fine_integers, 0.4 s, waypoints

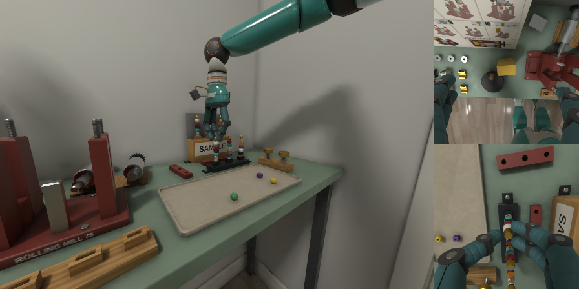R 540 -304 892, 0 0 -100, 100 2 0, 11, tips 0 -14 146, 12 14 147, -12 13 147. L 509 225 1079, 0 0 -100, 0 -100 0, 126, tips 0 75 145, 12 -74 147, -12 -74 147. Base. Head -34 10. Camera 170 -52 946, 81 -55 -18, -56 -83 0
54006,-30386,89189,-22006,-22407,-38,1052,0,-1414,14557,1151,1359,14685,-1151,1339,14667,50915,22527,107920,31413,2,1,12610,0,7514,14544,1151,-7404,14655,-1151,-7404,14655,0,0,0,-5987,1829

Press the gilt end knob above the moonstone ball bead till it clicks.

54006,-30386,89189,-22007,-22405,-37,1299,0,-1492,14559,1151,1440,14681,-1151,1424,14667,50947,22539,108001,31415,1,30,12610,0,7515,14544,1151,-7404,14655,-1151,-7404,14655,0,1,0,-5979,1830
